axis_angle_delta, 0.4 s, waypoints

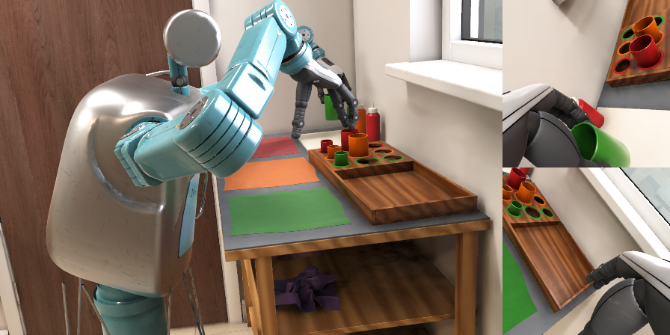R 480 -180 218, 0 0 -100, 87 50 0, 96, tips 15 -12 123, 21 106 124, 4 106 125. L 571 555 141, 0 0 -100, -84 55 0, 44, tips 15 -14 124, 21 -72 125, 4 -74 125. Base. Camera 405 -1194 442, -6 96 -28, 100 4 -9

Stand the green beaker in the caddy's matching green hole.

right position: 0.0 0.0 0.0
left position: 0.8 -14.7 3.6; rotation: 0.00 0.02 1.00 9.8; gripper: 2.9; thumb: 0.1 -1.9 -0.3; index: -0.1 1.3 -0.3; middle: 0.0 0.8 -0.2
base: 0.0 0.0 0.0
